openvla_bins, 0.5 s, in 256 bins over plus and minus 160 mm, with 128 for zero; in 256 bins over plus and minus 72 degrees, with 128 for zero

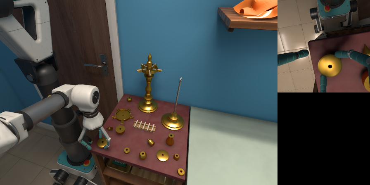R -191 246 698, -1 80 60, 84 -32 43, 65, tips 0 -45 200, 31 17 200, -32 17 199. Camera 638, -1 -80 -60

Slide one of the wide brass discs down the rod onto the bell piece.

202 73 83 128 128 128 73 128 128 128 128 128 128 128 128 128
